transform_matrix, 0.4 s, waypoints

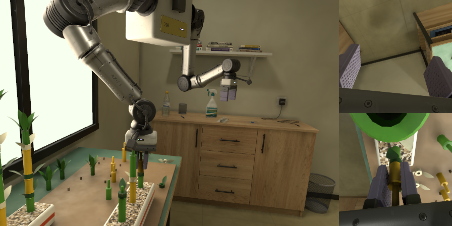R 278 -411 146, 1 0 -100, -79 -62 0, 17. L 273 264 309, 0 0 -100, 0 -100 0, 94. Base. Camera 758 -923 441, -58 79 -18, 80 60 4
right matrix: 0.619 -0.785 0.007 0.278 -0.785 -0.619 -0.001 -0.411 0.005 -0.005 -1.000 0.146; gripper: 0.017
left matrix: 1.000 0.000 0.000 0.273 0.000 -1.000 0.000 0.264 0.000 0.000 -1.000 0.309; gripper: 0.094
base: 0.000 0.000 0.000

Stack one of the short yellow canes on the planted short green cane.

right matrix: 0.625 -0.781 0.007 0.278 -0.781 -0.625 -0.002 -0.410 0.006 -0.004 -1.000 0.146; gripper: 0.028
base: 0.000 0.000 -0.001
